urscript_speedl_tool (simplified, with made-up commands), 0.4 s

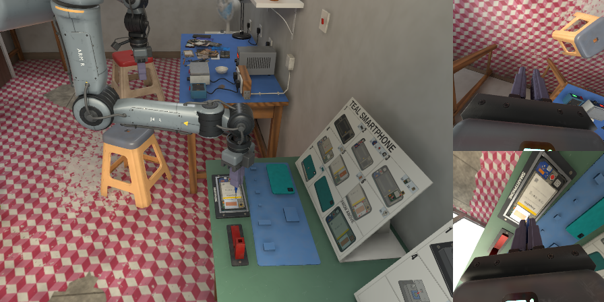R 48 634 741, 0 100 0, 62 0 79, 7. L -325 530 1260, 0 100 -1, -31 1 95, 15. Base. Camera 721, 2 58 82, 100 -3 0

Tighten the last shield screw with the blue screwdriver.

right: speedl(in_tool([-0.003, -0.002, 0.000, 0.00, 0.00, -1.98]), a=5)
right: rq_move(255)
left: speedl(in_tool([0.000, 0.000, 0.000, 0.00, 0.00, 0.00]), a=5)
left: rq_move(215)
set_base([0.000, 0.000, 0.000])
